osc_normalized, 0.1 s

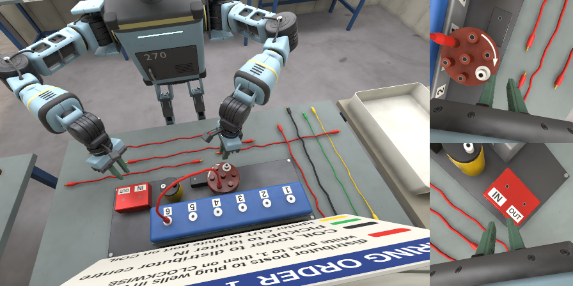R 595 -206 119, 28 11 -95, 82 -54 17, 22. L 584 163 123, 7 -17 -98, -99 -12 -5, 22. Base. Camera 942 98 765, -54 5 -84, 16 99 -4

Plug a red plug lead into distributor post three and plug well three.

[-0.103, -0.096, -0.027, -0.073, 0.047, 0.065, 0.61, -0.086, -0.018, -0.024, 0.085, 0.013, -0.011, 0.61, 0.000, 0.000, 0.000]
